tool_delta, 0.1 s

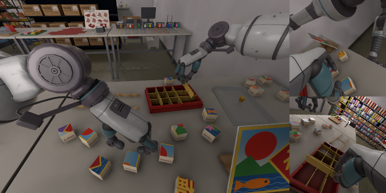R 209 340 554, -8 100 -4, -99 -9 -13, 0, tips 23 48 152, 32 65 153, 5 65 154. L -38 321 167, 1 100 1, -98 1 22, 19, tips 24 -30 134, 25 -86 135, 9 -54 93. Base. Camera 430, 0 63 77, 100 0 0

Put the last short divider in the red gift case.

R500499510500500499501t503530486i498482491m501487493 L502501511500502501501t500500500i500500500m499500500 B500500500
